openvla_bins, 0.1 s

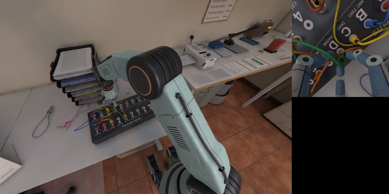R -227 48 668, -6 68 73, -64 -59 49, 25, tips 0 -20 146, 18 10 147, -18 10 146. Base. Camera 1393, 0 -62 -79

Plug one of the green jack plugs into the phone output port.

128 128 127 130 129 126 45 128 128 128 128 128 128 128 128 128 128 128 128
